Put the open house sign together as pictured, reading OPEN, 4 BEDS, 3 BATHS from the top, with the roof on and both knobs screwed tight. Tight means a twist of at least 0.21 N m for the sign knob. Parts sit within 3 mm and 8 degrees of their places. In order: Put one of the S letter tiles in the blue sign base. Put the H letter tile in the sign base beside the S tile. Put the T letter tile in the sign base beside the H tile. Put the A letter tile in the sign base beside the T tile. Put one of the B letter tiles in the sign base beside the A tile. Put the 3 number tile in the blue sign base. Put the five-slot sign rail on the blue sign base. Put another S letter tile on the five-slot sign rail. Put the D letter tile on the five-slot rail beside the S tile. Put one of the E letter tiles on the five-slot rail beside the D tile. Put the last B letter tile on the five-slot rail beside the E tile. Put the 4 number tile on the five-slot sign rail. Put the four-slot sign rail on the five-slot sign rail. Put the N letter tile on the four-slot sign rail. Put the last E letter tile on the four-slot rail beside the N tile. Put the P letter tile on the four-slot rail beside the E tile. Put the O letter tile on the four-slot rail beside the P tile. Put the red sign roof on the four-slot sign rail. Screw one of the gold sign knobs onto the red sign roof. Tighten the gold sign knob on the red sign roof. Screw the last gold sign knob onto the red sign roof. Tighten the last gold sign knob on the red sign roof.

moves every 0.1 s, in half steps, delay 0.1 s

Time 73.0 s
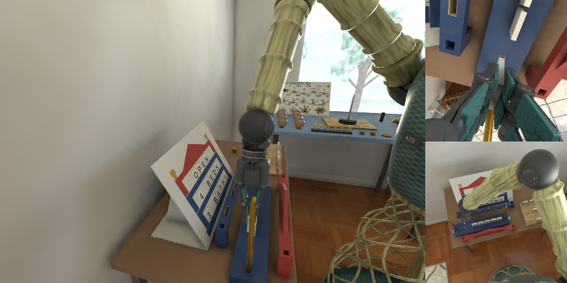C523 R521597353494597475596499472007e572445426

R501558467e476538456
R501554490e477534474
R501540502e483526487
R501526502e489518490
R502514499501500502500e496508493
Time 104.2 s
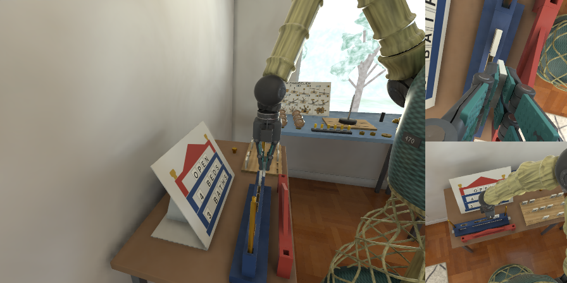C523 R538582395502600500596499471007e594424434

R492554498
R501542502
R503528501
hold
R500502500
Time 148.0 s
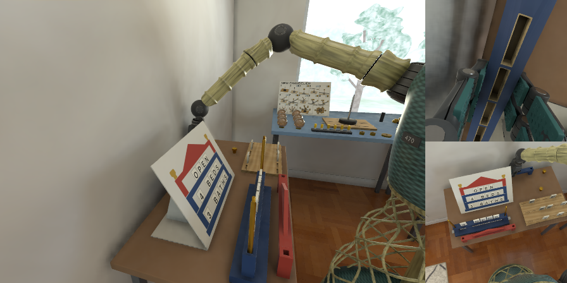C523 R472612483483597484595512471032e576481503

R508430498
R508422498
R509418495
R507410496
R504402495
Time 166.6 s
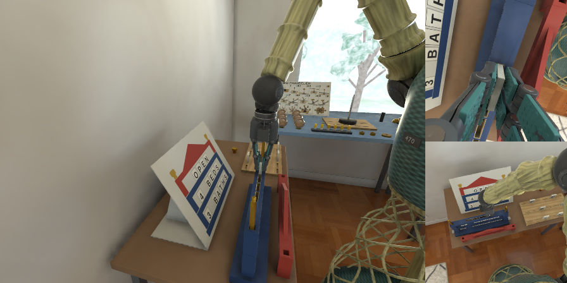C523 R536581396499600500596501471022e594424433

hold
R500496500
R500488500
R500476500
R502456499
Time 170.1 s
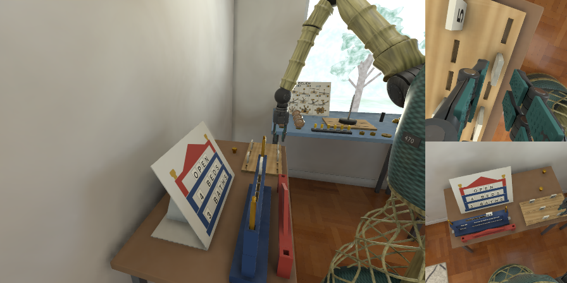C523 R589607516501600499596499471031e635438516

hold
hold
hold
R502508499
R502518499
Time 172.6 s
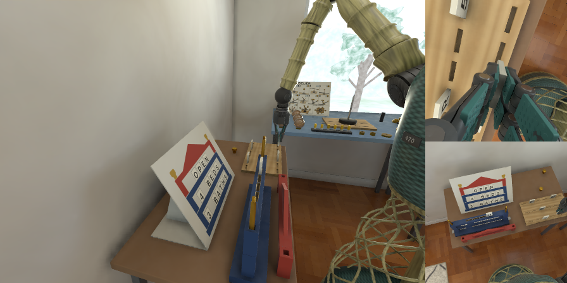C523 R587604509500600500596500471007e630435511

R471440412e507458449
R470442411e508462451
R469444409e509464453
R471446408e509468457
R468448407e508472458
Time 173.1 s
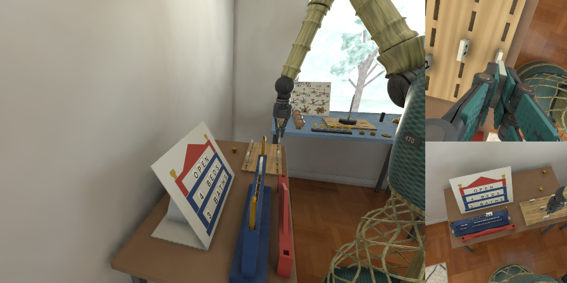C523 R579588485501600501596500471007e630423495

R467450406e503476459
R469454404e501478458
R468456403e498480457
R468458403e493484457
R467462401e489486458
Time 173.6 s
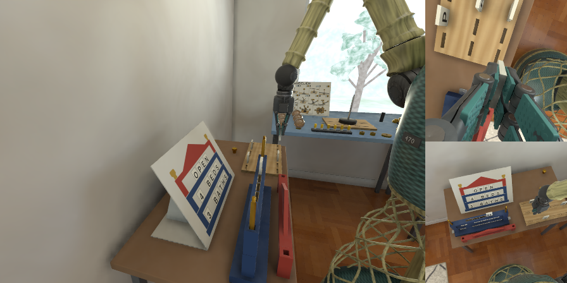C523 R571575459501600501596499472007e630416480

R466464399498500501500e485488455
R466466399e482490455
R465464402e484492458
R463462403e485494460
R459460403e484496461
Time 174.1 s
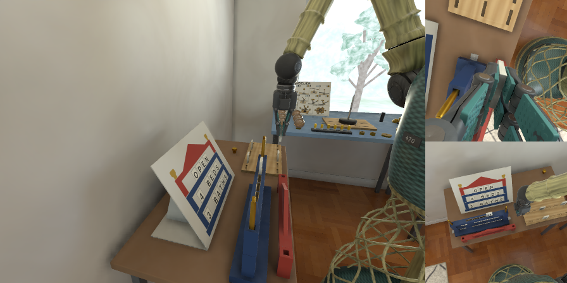C523 R562566433501600501596500472007e626411466

R455462404e479498461
R451466406e472502456
R446472404e465506453
R442484406e456512449
R440496407e448518445
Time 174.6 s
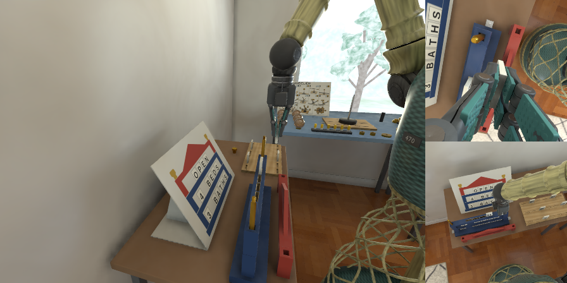C523 R550557407501600501596499472007e619411452

R437510409e437526440
R436524415e434532439
R446542432e434536444
R459558450e438538451
R477562474e449534465
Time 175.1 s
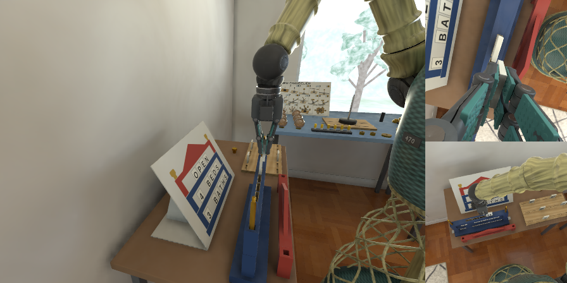C523 R534563386501600500596499472007e603418436

R490558492e462528476
R498542501e476518486
R501528502e485512490
R501514502e492506495
Re497502499
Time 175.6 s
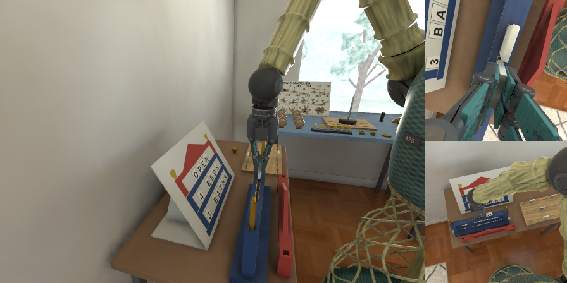C523 R532575384501600500596499471007e593424430

R500500500
hold
hold
R502502499501500502500
R502506499
R502508499501502502500
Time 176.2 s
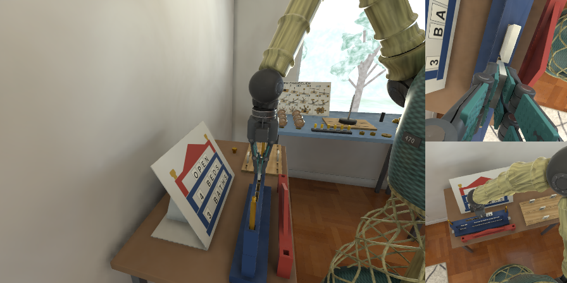C523 R532576384500600500596500471007e593425429

R500510500
R500510500
R500510500
R500510500
R500514500
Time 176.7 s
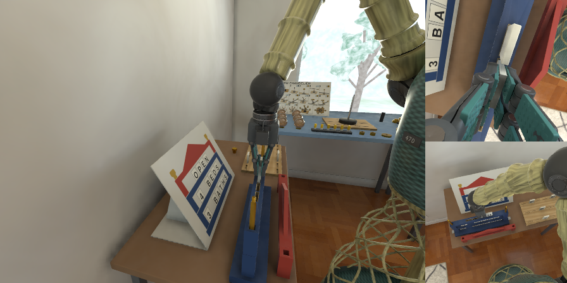C523 R532578384499600500596501471007e592425427

R500516500
R500510500
hold
R500502500
hold
hold
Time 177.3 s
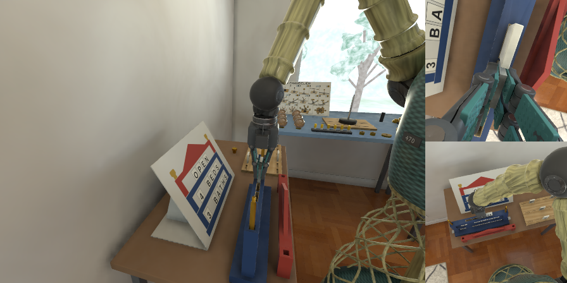C523 R532580384499600500596501471007e591427426

R500500500
hold
hold
hold
R500500500500500500523
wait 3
R500496500
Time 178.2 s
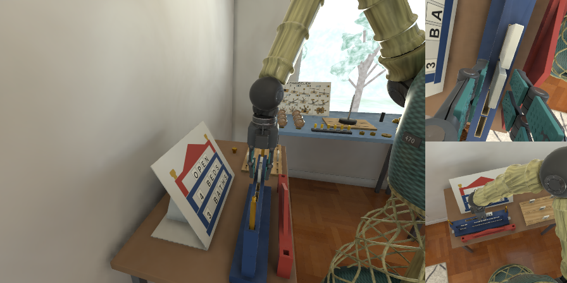C523 R532580384500600500596500471031e591427426

R499488498
R501474497
R502454499
R500444507
R495452524
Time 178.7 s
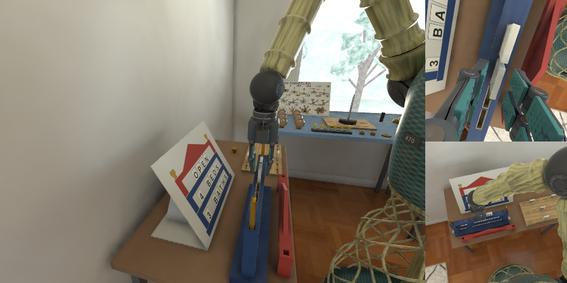C523 R532573384499600500596501471031e596422429

R491464547
R487474575
R485478593
R487482603
R489488607
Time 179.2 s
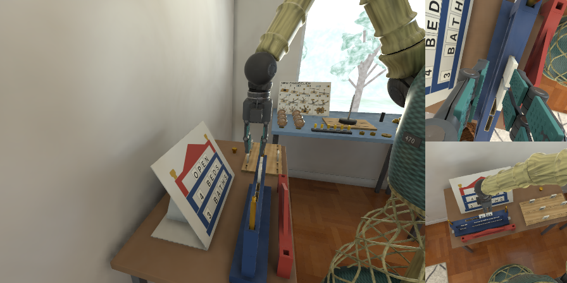C523 R530565399499600500596501471031e600420442

R491498606
R493508606502498499500
R499520605
R504530605502500499500
R512542598
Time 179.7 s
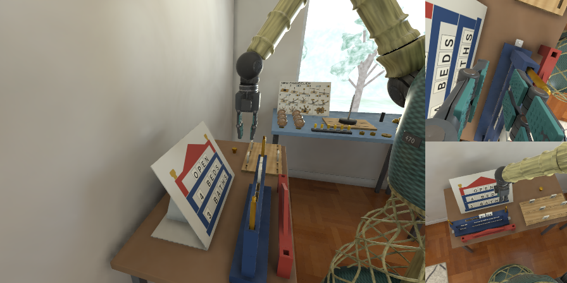C523 R528566428500600500596500471031e604422462

R517550592
R523558589
R526560587
R528558586500500500500
R526556587
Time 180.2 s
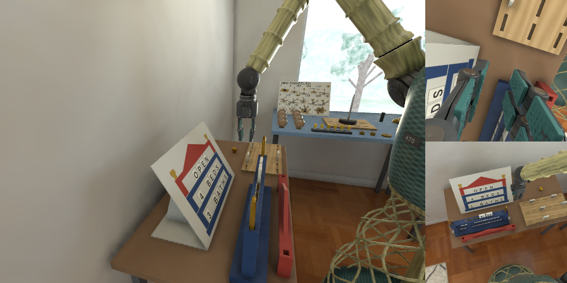C523 R533581456500600500596500471031e604429480

R525556590
R524556588
R521560583
R517564571e483542542
R512566551502500499500
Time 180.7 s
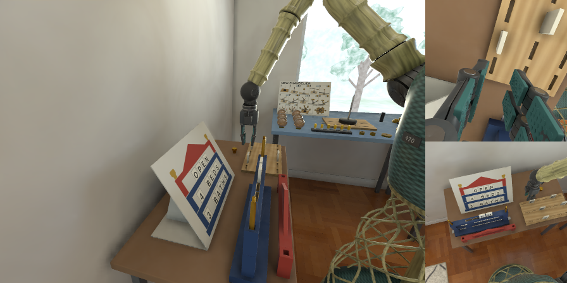C523 R539595477500600499596500471031e603437491

R506558529
R502540511
R502522499
hold
hold
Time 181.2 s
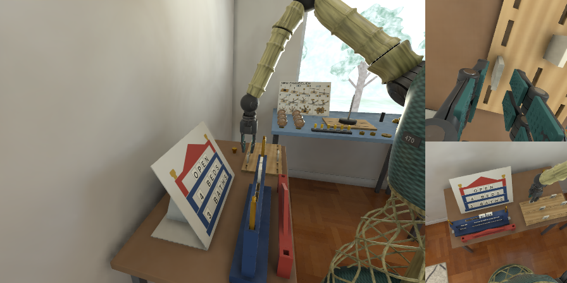C523 R541609485501600500596499471031e597445496

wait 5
R499498498
hold
hold
hold
R500510500
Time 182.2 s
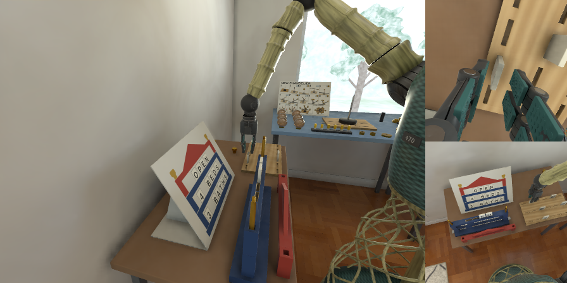C523 R541609485501600500596499471031e596445495

R501520497
R501534497
R501542497
R501538497
R502526499
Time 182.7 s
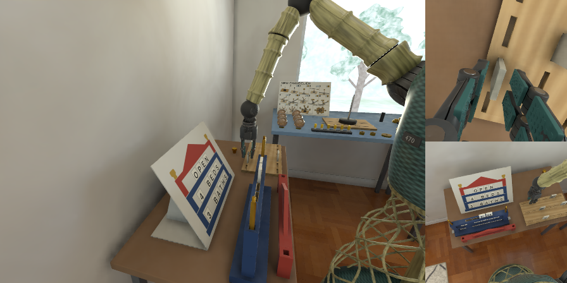C523 R541617484501600500596499471031e591449494

R500510500
hold
hold
R501500497500500500470
hold
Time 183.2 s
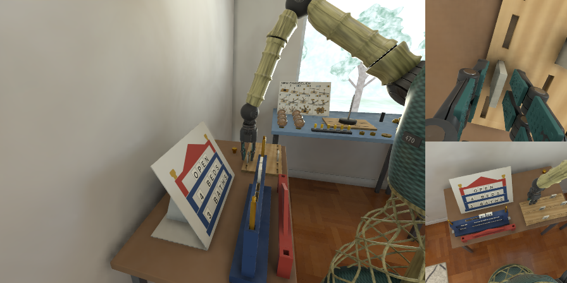C523 R541619484501600500596499471031e589452493

hold
hold
hold
hold
R500494500
R500484500
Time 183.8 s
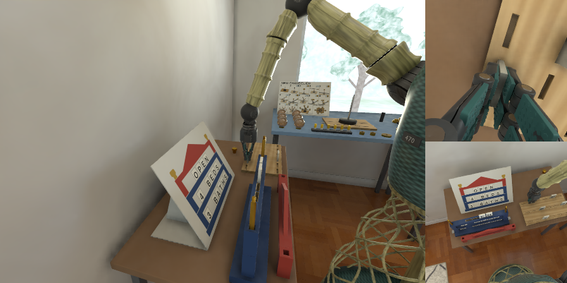C523 R541619484501600500596499471007e589452493

R500470500
R500456500
R497450488
R492454467
R483456445
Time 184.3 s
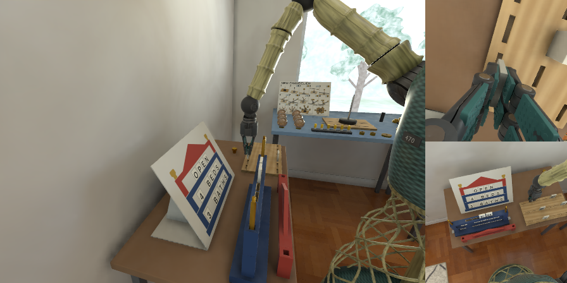C523 R541609483500600500596500471007e595446494

R478452427
R475448415
R476448409
R475448410
R476450412
